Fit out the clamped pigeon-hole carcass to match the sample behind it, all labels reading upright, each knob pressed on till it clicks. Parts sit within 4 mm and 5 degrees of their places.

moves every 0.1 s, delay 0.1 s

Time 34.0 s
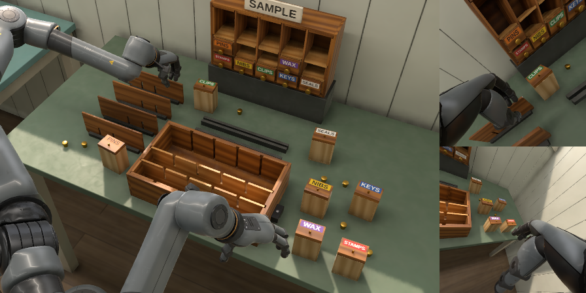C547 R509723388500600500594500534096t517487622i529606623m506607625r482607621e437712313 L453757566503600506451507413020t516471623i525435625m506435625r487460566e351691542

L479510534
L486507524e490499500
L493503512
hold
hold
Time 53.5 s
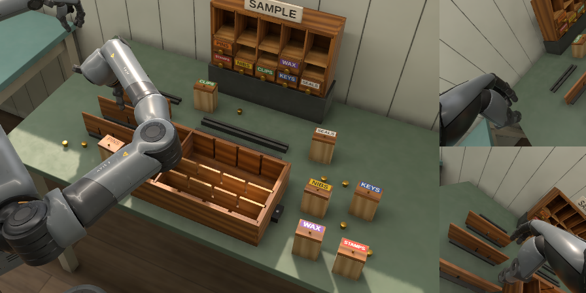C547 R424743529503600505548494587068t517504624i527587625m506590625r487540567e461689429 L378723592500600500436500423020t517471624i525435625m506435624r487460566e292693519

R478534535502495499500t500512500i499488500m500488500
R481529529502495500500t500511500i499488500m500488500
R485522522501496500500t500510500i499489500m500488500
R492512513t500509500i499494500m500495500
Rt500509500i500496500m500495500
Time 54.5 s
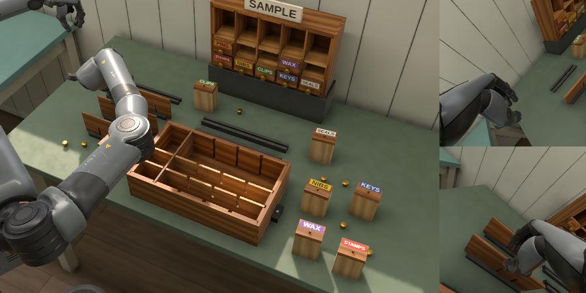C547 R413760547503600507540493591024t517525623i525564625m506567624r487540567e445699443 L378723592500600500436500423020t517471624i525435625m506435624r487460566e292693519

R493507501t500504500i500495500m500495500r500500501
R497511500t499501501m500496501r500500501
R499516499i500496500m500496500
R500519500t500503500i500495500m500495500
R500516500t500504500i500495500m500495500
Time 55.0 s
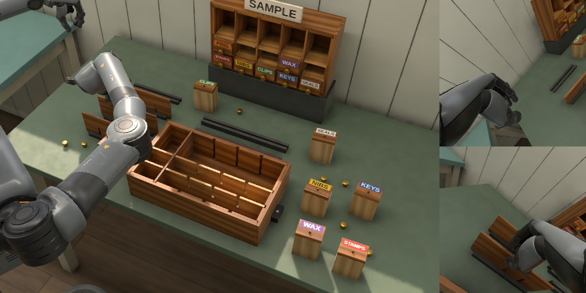C547 R410765547502600506539494592011t517532623i525559625m506560625r487540567e443702444 L378723592500600500436500423020t517471624i525435625m506435624r487460566e292693519

R500510500t500504500i500495500m500495500e498500501
R500505500t500504500i500495500m500495500e499495500
Rt501504499i500497499m500498499
Rt501510497i500495498m500497498r500500497
Rt502516494i499493496m500495496
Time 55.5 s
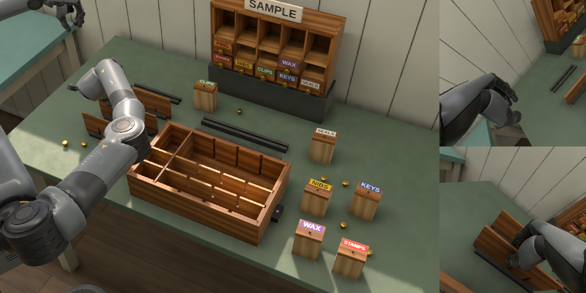C547 R410770547502600506539494592003t516535624i524555625m506554625r487540567e442702445 L378723592500600500436500423020t517471624i525435625m506435624r487460566e292693519

Rm500494497r500500497
Rt502515495i499491497m500493497r500500497
Rr500500497
R500491500r500500497
R500480500r500500497
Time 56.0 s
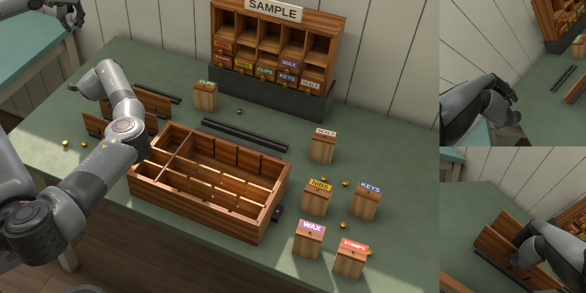C547 R410771547502600506539494592001t517537623i524554625m506554624r487540562e442702445 L378723592500600500436500423020t517471624i525435625m506435624r487460566e292693519

R503466496500502500500
R508456491500506500500r500501497
R515451487501510500500
R519452483500512500500
R523457479500515500500r500501499
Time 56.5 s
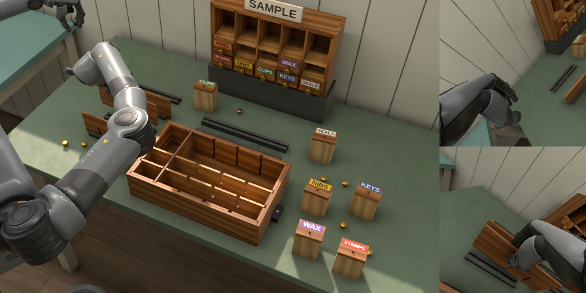C547 R414753544503600506546493588001t516537623i524554625m506554624r487541558e447692442 L378723592500600500436500423020t517471624i525435625m506435624r487460566e292693519

R525464476499517500500
R527475475499518500500
R528486475500519500500e512490486
R528495475500519500500e512496487
R528498475499519500500
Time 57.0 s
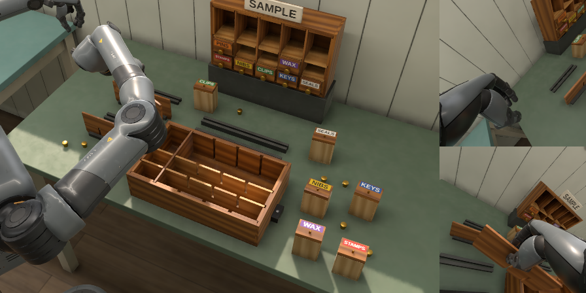C547 R426737533504600505568493573001t516537623i524554625m506554624r487542557e454681434 L378723592500600500436500423020t517471624i525435625m506435624r487460566e292693519

R529500475499519500500
R529500475499519500500
R528500474499519500500
R528501474499519500500
R529501475500519499500
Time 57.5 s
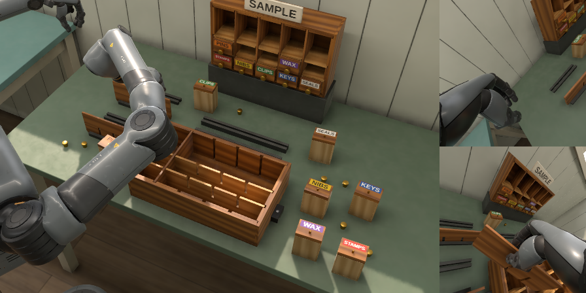C547 R443736519506600503591493542001t516537623i524554625m506554624r487542557e460679427 L378723592500600500436500423020t517471624i525435625m506435624r487460566e292693519

R528500475500519499500
R528500475499519500500
R528501475499518500500
R528501475499518500500
R528500475500519500500
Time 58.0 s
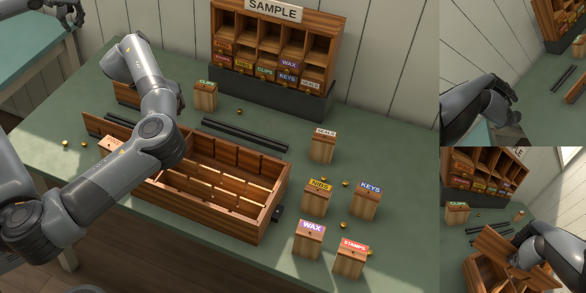C547 R458736505507600501599493508001t516537623i524554625m506554624r487542557e464679420 L378723592500600500436500423020t517471624i525435625m506435624r487460566e292693519

R528499475500519500500
R528499475499518499500e502488489
R528500476499518499500e499483490
R527499477500518500500e500487490
R520504481500514500500e500491493
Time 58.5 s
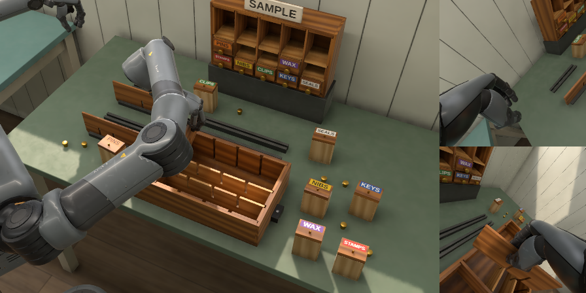C547 R474737492508600499596492474001t516537623i524554625m506554624r487542557e467675414 L378723592500600500436500423020t517471624i525435625m506435624r487460566e292693519

R513511488500509500500e500497498
R507511494
R502505498499501500500
R500500500
hold
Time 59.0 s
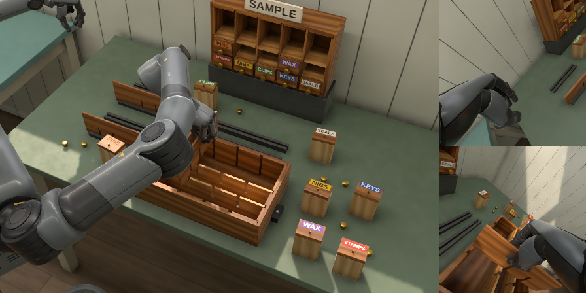C547 R481740486507600497591492460001t516537623i524554625m506554624r487542557e467673412 L378723592500600500436500423020t517471624i525435625m506435624r487460566e292693519

hold
R499504501499500500500
R497509502498501501500
R497512502497501501500
R497512502497501500500
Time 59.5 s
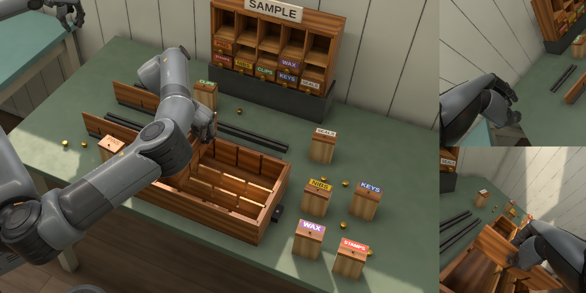C547 R480742487507600496591492459001t516537623i524554625m506554624r487542557e467675414 L378723592500600500436500423020t517471624i525435625m506435624r487460566e292693519

R498511501498501500500
R500509500
R500508500
R500508500
R500505500
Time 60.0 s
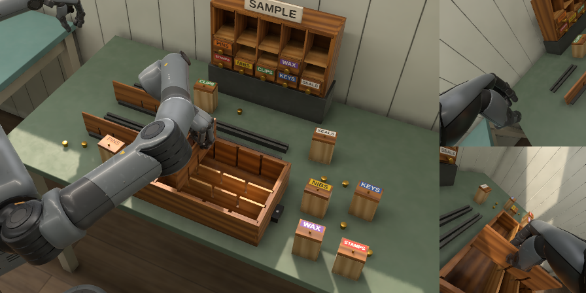C547 R479748487506600492591491458001t516537623i524554625m506554624r487542557e466678417 L378723592500600500436500423020t517471624i525435625m506435624r487460566e292693519

hold
hold
R499510499500499500500
R500521500
R500530500500499500500
